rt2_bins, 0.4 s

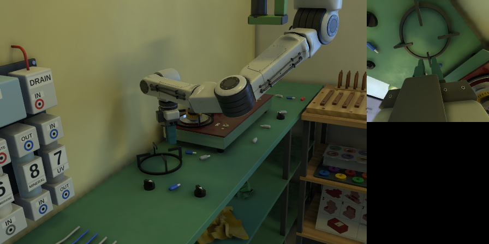R 773 189 94, 0 0 -100, 76 -65 0, 20. Base. Camera 54 1236 658, 50 -79 -37, -86 -52 -6

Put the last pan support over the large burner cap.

0 129 127 106 128 128 131 200 128 128 128
